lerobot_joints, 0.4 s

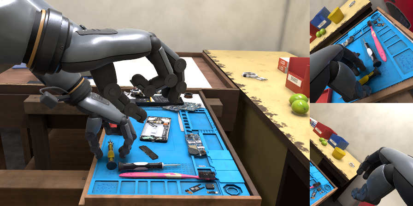R joints -22 92 11 118 28 -25 67, 596 -422 219, 53 -1 -85, 85 -1 53, 31, tips 17 23 124, 26 71 125, 6 71 124, -13 40 66. L joints 103 5 -107 54 -99 45 -111, 595 -204 25, 3 -1 -100, -97 25 -3, 33, tips 17 -22 124, 26 -72 124, 6 -72 124, -13 -40 67. Torso joints 501. Camera 451 -746 353, 39 85 -36, 91 -40 3
{"right_j1.pos": -21.6, "right_j2.pos": 92.0, "right_j3.pos": 11.1, "right_j4.pos": 118.2, "right_j5.pos": 27.7, "right_j6.pos": -25.1, "right_j7.pos": 66.8, "right_grip.pos": 33, "right_thumb_x.pos": 16.8, "right_thumb_y.pos": 22.9, "right_thumb_z.pos": 123.6, "right_index_x.pos": 25.7, "right_index_y.pos": 70.7, "right_index_z.pos": 124.7, "right_middle_x.pos": 5.6, "right_middle_y.pos": 70.6, "right_middle_z.pos": 124.4, "right_ring_x.pos": -13.1, "right_ring_y.pos": 40.4, "right_ring_z.pos": 66.5, "left_j1.pos": 102.8, "left_j2.pos": 4.8, "left_j3.pos": -107.1, "left_j4.pos": 53.6, "left_j5.pos": -98.7, "left_j6.pos": 45.1, "left_j7.pos": -111.0, "left_grip.pos": 35, "left_thumb_x.pos": 16.8, "left_thumb_y.pos": -21.8, "left_thumb_z.pos": 123.7, "left_index_x.pos": 25.8, "left_index_y.pos": -72.0, "left_index_z.pos": 124.4, "left_middle_x.pos": 5.6, "left_middle_y.pos": -71.5, "left_middle_z.pos": 124.3, "left_ring_x.pos": -13.1, "left_ring_y.pos": -40.2, "left_ring_z.pos": 66.8, "t1.pos": 501.1}

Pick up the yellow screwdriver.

{"right_j1.pos": -21.2, "right_j2.pos": 92.1, "right_j3.pos": 10.6, "right_j4.pos": 118.0, "right_j5.pos": 27.7, "right_j6.pos": -25.0, "right_j7.pos": 66.9, "right_grip.pos": 32, "right_thumb_x.pos": 17.1, "right_thumb_y.pos": 23.0, "right_thumb_z.pos": 123.5, "right_index_x.pos": 25.8, "right_index_y.pos": 70.9, "right_index_z.pos": 124.7, "right_middle_x.pos": 5.6, "right_middle_y.pos": 70.2, "right_middle_z.pos": 124.7, "right_ring_x.pos": -13.2, "right_ring_y.pos": 40.1, "right_ring_z.pos": 66.1, "left_j1.pos": 101.8, "left_j2.pos": 4.0, "left_j3.pos": -107.5, "left_j4.pos": 52.6, "left_j5.pos": -99.0, "left_j6.pos": 44.6, "left_j7.pos": -111.0, "left_grip.pos": 35, "left_thumb_x.pos": 17.4, "left_thumb_y.pos": -22.7, "left_thumb_z.pos": 123.0, "left_index_x.pos": 25.4, "left_index_y.pos": -72.3, "left_index_z.pos": 124.2, "left_middle_x.pos": 5.6, "left_middle_y.pos": -71.6, "left_middle_z.pos": 124.4, "left_ring_x.pos": -13.1, "left_ring_y.pos": -40.2, "left_ring_z.pos": 66.9, "t1.pos": 500.9}
